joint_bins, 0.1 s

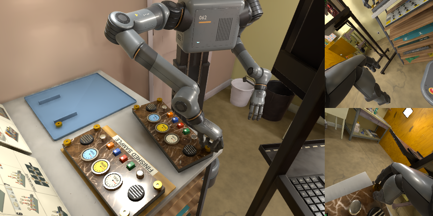R joints 72 73 -95 110 88 -23 -6, 562 -177 932, 0 0 -100, 57 82 0, 22, tips 15 27 123, 25 65 125, 6 65 124, -14 43 56. L joints -52 17 -9 132 32 -46 -37, 252 250 782, 0 0 -100, -87 50 0, 80, tips 17 2 123, 28 -94 124, 6 -95 125, -17 -96 121. Torso joints 739. Base. Camera 1065 -492 1533, -77 20 -60, 24 97 1

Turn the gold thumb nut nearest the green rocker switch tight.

129 129 129 129 130 127 127 64 128 127 128 128 128 128 128 129 128 128 128 128 128 128 128 128 128 128 128 213 128 128 128 128 128 128 128 128 128 128 128 128 128 128 128 128
